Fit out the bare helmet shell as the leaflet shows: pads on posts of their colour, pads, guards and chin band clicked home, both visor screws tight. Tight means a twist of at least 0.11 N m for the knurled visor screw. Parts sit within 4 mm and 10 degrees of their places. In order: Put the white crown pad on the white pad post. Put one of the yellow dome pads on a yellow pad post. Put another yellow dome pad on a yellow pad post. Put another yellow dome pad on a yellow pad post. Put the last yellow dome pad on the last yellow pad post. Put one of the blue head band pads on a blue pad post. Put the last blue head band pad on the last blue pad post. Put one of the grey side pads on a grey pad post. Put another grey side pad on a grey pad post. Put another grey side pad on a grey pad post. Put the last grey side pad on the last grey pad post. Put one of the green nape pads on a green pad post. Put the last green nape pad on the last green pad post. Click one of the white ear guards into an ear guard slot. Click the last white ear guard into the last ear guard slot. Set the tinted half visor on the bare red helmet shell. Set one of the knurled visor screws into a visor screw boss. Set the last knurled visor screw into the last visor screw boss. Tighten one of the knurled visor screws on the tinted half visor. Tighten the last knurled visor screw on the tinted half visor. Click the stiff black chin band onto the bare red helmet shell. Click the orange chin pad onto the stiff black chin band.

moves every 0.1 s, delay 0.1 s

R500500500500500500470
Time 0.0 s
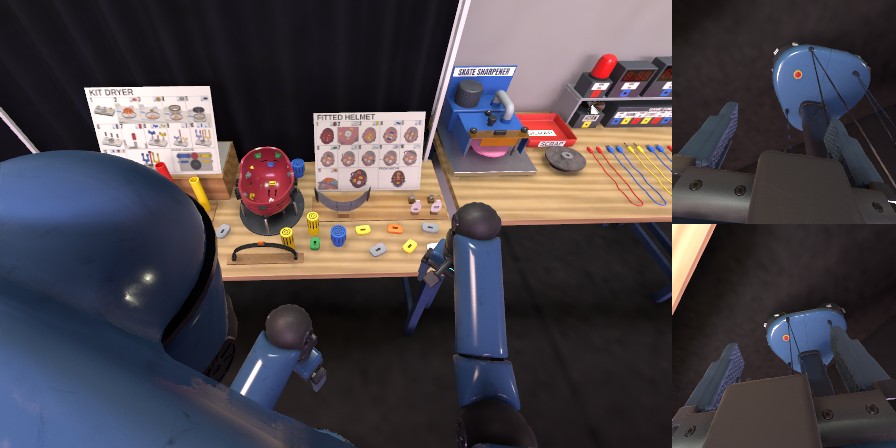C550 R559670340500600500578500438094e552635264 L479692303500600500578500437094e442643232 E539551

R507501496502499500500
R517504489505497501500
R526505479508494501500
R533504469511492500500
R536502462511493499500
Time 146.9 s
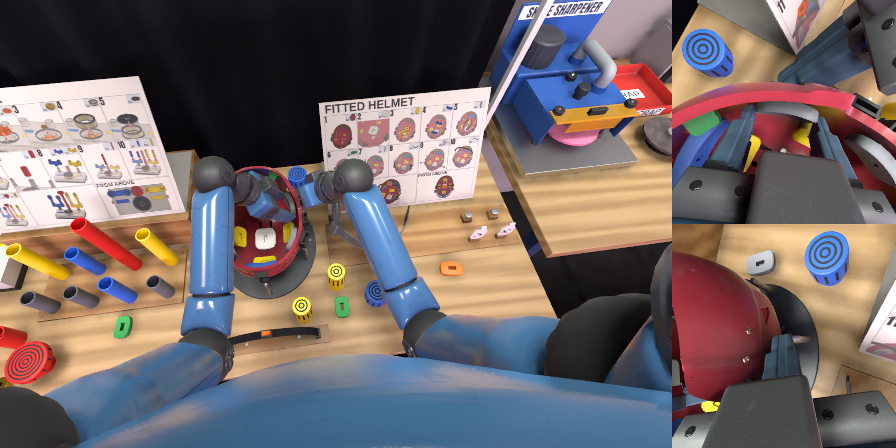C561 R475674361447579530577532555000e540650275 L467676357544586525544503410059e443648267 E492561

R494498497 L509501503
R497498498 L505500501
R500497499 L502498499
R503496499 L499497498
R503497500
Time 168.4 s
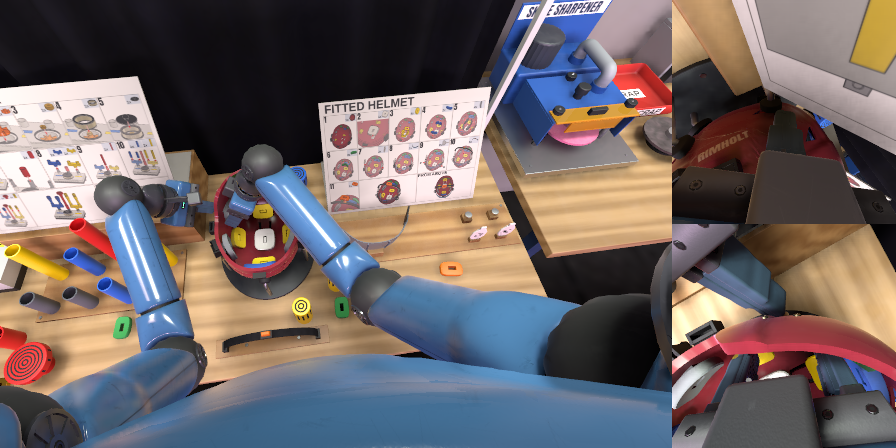C561 R437675353453588509518500598059e517638289 L426674355546580538516450585000e431648263 E492561

hold
hold
hold
R502500499
R506499498
R508499498
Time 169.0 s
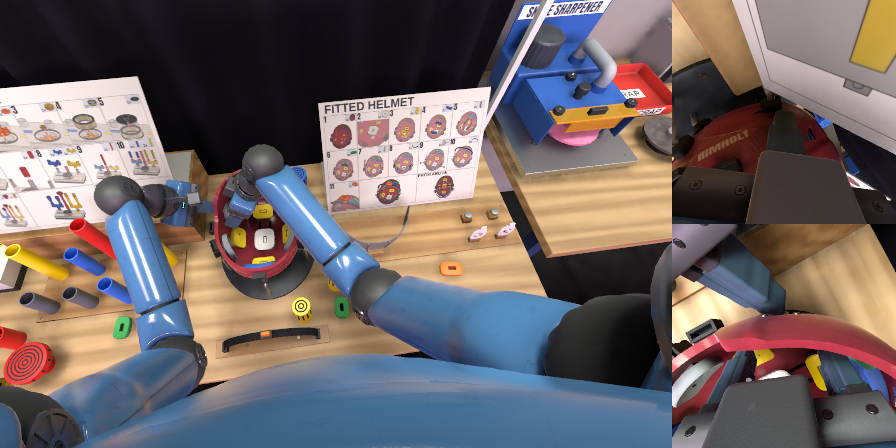C561 R437674353453588509518500598065e517638289 L426674355546580538516450585000e431648263 E492561

R508500499
R506500499
hold
hold
hold
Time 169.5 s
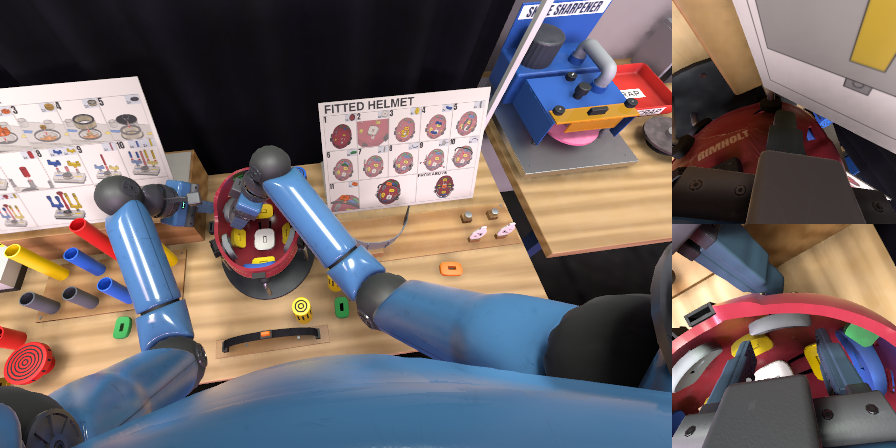C561 R440674352453588509518500598065e519640288 L426674355546580538516450585000e431648263 E492561

R500500500500500500460
R500500500500500500460
R500499500500500500460
R500499500500500500461
hold
hold
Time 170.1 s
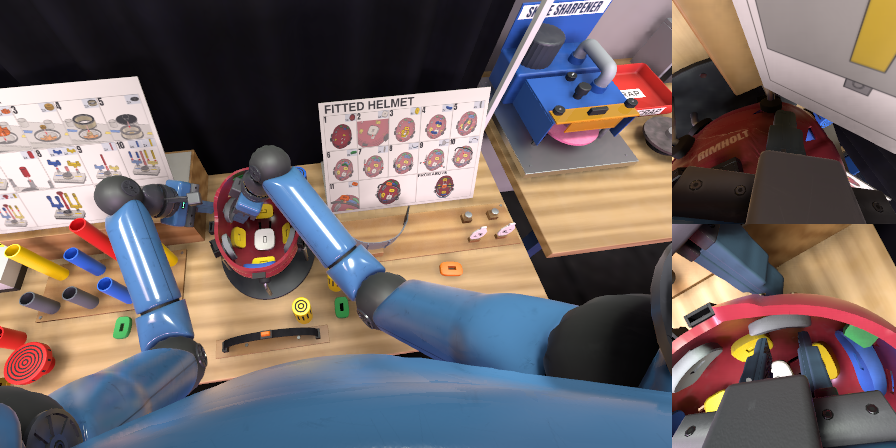C561 R440674352453588509518500598025e519640288 L426674355546580538516450585000e431648263 E492561

hold
hold
hold
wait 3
R498499500 L500499500
R495499501500501501500 L500499500500500501500
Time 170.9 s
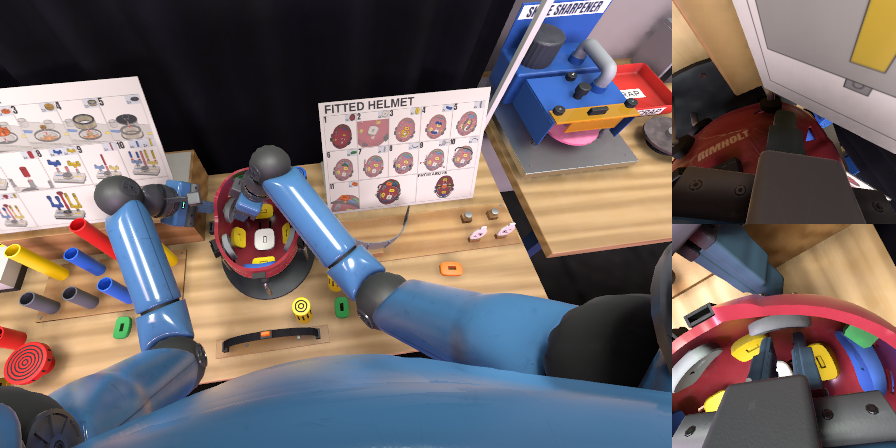C561 R440674352453588509518500598021e519640288 L426674355546580538516450585000e431648263 E492561

R493499501500501502500 L501499500
R493500501 L504500499
R493501501 L506501499
R491501501 L509502499
R489499501 L511502498
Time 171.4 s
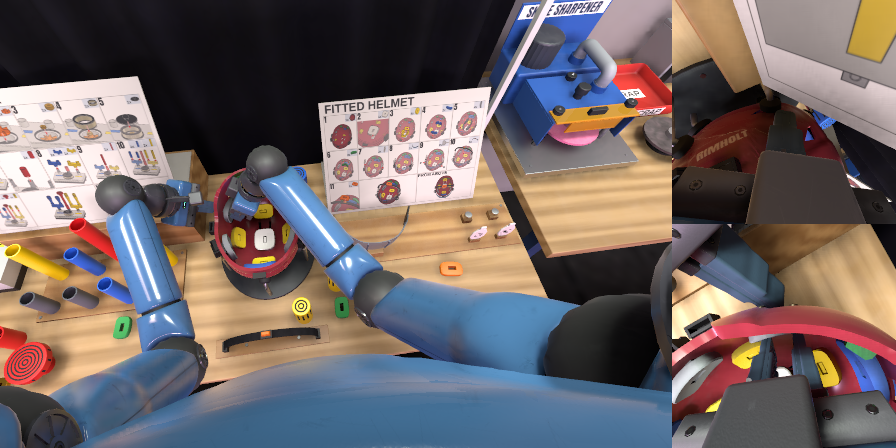C561 R438675352453588509519500598020e518639289 L426673355544581539516451585000e432649262 E492561

R487499501 L513502497
R487499501
R487498501
R491497500 L511501497
R497496499 L507501497
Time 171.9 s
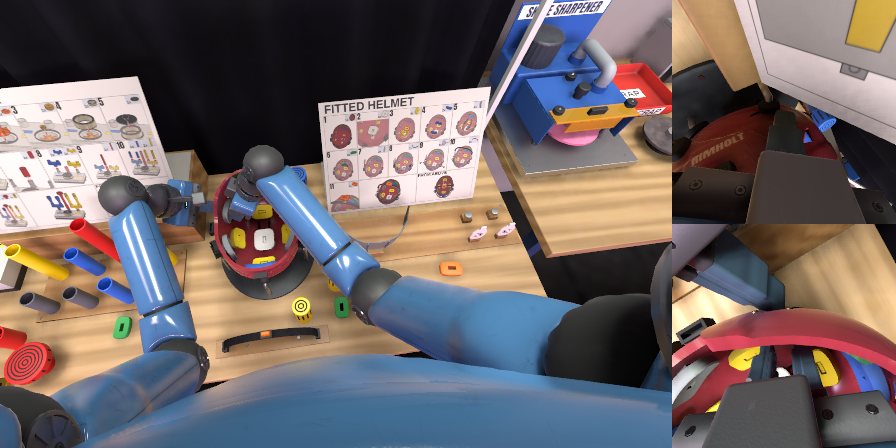C561 R437675353455589508519500598020e516638289 L426674356541582540515450585000e432649262 E492561

R503497498 L502500498
R509497497 L497499499
R511497497 L494498500
hold
hold
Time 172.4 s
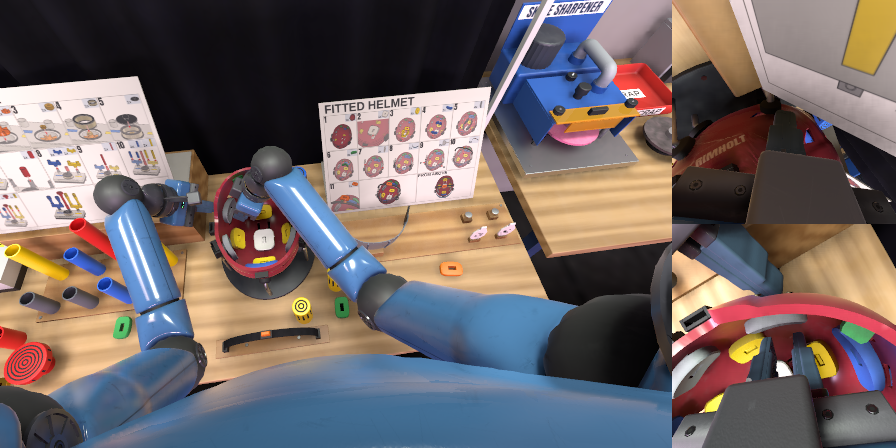C561 R441674352452587509519500598021e520640287 L425673355545581538516450585000e431648263 E492561

hold
R506492498500501500500 L494495497502501501540
R515483494501503500500 L488488492505503502540
R527479489501508500500 L486484478510506506540
R537478484501513500500 L487483463515510511540
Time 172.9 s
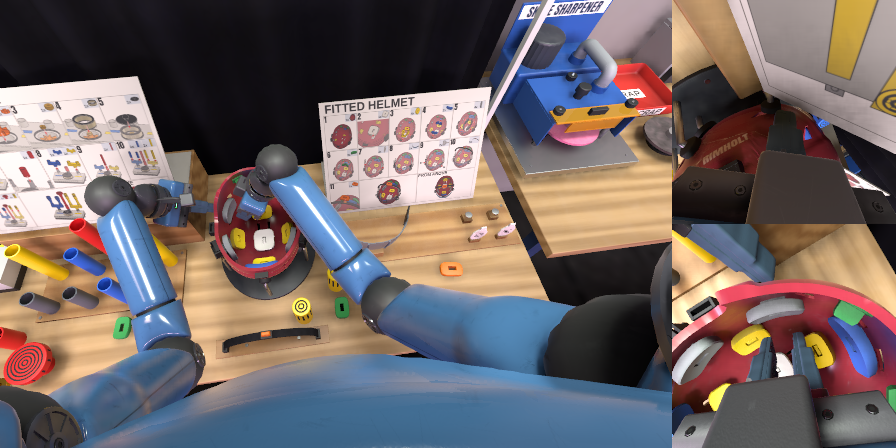C561 R444670350452587511521499598021e522642285 L422671354545580540519448583000e431648262 E492561

R547479483502517501500 L484487452516514517540
R554483485503521502500 L479493447514516522527
R559487490503524503500 L474500446510517525500
R561491497502526503500 L470506446505518527500
R562496505503527504500 L466512449499518527500
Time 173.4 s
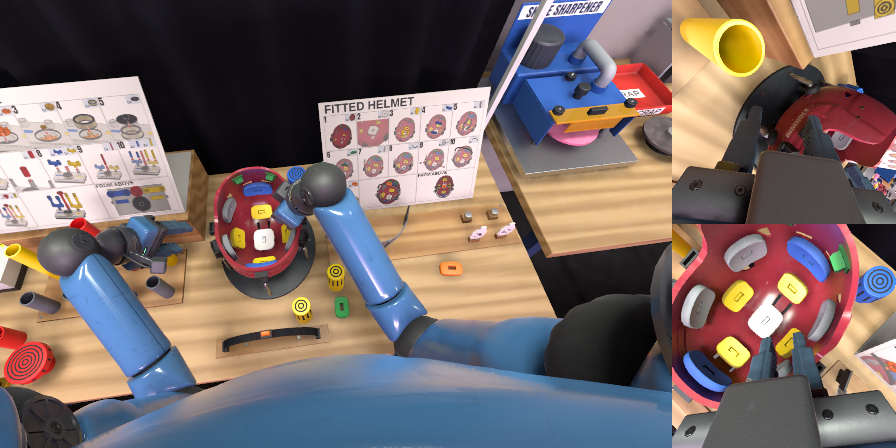C561 R470660343456585531553497585021e537650270 L411666329529581551557442558046e439653242 E492561

R561499510504528505500 L463518451494518525500
R557501512504526505500 L460522453490518523500
R551501511504523504500 L459525456488519520500
R542498506503519503500 L458527462487519516500
R533496502503514502500 L460527468487517512500
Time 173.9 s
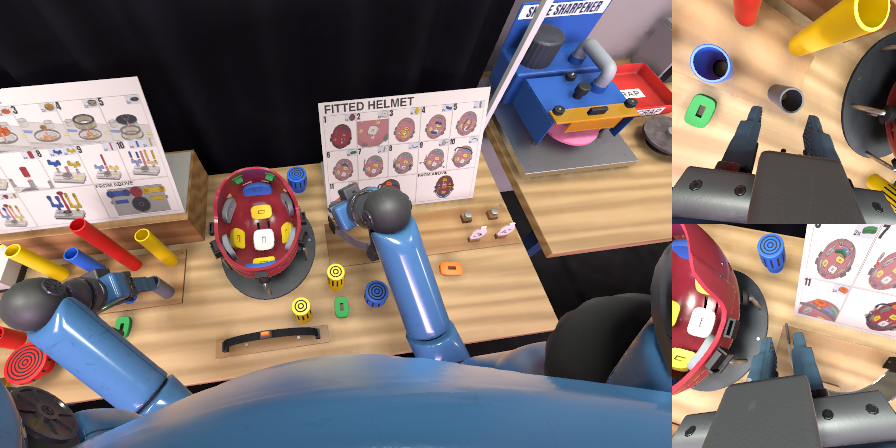C561 R502659347470579554587499550021e549653253 L391675302506593536592481534046e445653236 E492561

R518497500502508501500 L465526476488515509500
R506499500 L471525483491513506500
L480521491494509504500
L488517496497505502500
L494510499
